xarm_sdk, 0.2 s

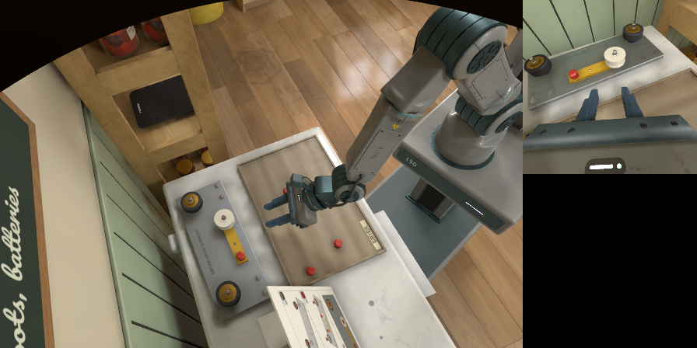R 589 -198 73, 65 -49 -59, -60 -80 -1, 38. Base. Camera 799 107 919, -28 -42 -86, -75 66 -8
arm.set_servo_cartesian([588.8, -198.0, 72.9, -179.3, -54.1, -37.7])
arm.set_gripper_position(290)
base.move(0.0, 0.0, 0.0)

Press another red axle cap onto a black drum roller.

arm.set_servo_cartesian([544.0, -208.1, 70.9, -179.7, -53.4, -43.3])
